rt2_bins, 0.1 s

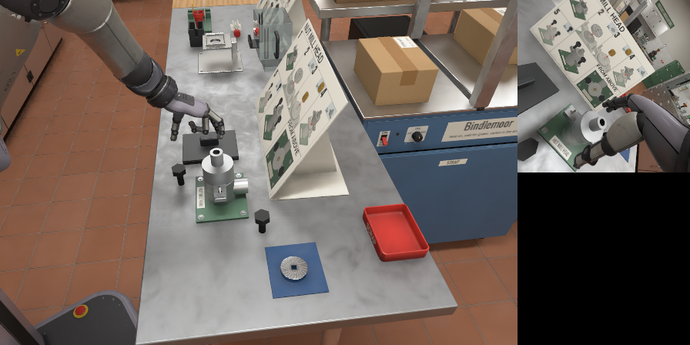R 460 -123 977, 0 0 -100, 89 -46 0, 81, tips 13 -9 104, 20 87 105, 6 88 106, -8 34 55. Base. Camera 171 -750 1491, 43 60 -68, 81 -59 -1

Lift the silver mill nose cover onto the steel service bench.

0 132 120 125 127 128 126 0 128 128 128 128 128 128 128 128 128 128 128 128 128 128 128
